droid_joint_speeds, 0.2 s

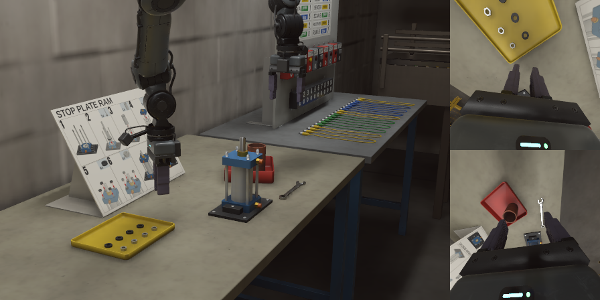R joints 82 63 -123 122 -56 -23 53, 304 -311 255, 0 0 -100, -100 1 0, 76. L joints 62 24 -115 72 -48 -13 3, 432 186 96, -1 0 -100, 70 -71 -1, 25. Torso joints 712. Base. Camera -312 1336 564, 43 -86 -26, -89 -45 1

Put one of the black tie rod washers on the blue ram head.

[0.00, 0.00, 0.00, 0.00, 0.00, 0.00, 0.00, 0.20, -0.33, -0.13, 0.10, -1.00, 0.29, 0.39, -0.04, 0.74, 0.000, 0.000, 0.000, 0.00]
